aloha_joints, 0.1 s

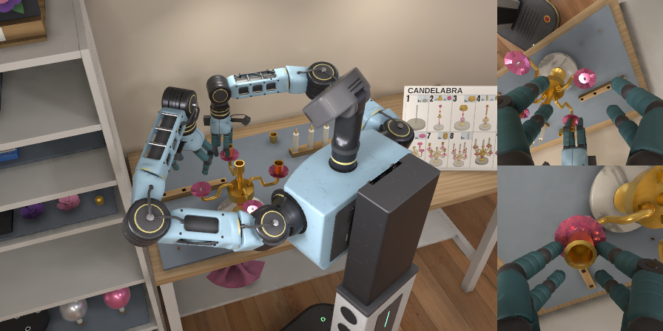R joints 104 5 -98 66 107 -89 -74, 511 24 217, -2 2 -100, -70 72 3, 35, tips 19 -26 132, 19 25 131, -19 25 131, -19 -26 131. L joints 125 62 -90 115 -61 104 93, 383 222 359, 6 -9 -99, 81 58 0, 65, tips 18 40 131, 19 -41 131, -19 -40 131, -19 40 131. Torso joints 647. Base. Camera -499 751 1285, 57 -47 -68, -65 -76 -3
[2.182, 1.082, -1.579, 2.003, -1.071, 1.812, 1.631, 0.58, 0.018, 0.040, 0.131, 0.019, -0.041, 0.131, -0.019, -0.040, 0.131, -0.019, 0.040, 0.131, 1.810, 0.087, -1.716, 1.159, 1.863, -1.549, -1.290, 0.31, 0.019, -0.026, 0.132, 0.019, 0.025, 0.131, -0.019, 0.025, 0.131, -0.019, -0.026, 0.131, 0.647, 0.000, 0.000, 0.000]

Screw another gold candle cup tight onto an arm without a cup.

[2.182, 1.081, -1.578, 2.003, -1.071, 1.812, 1.632, 0.59, 0.019, 0.041, 0.131, 0.019, -0.041, 0.131, -0.019, -0.040, 0.131, -0.019, 0.040, 0.131, 1.790, 0.094, -1.675, 1.198, 1.832, -1.565, -1.834, 0.32, 0.019, -0.026, 0.132, 0.019, 0.025, 0.131, -0.019, 0.025, 0.131, -0.019, -0.026, 0.131, 0.646, 0.000, 0.000, 0.000]
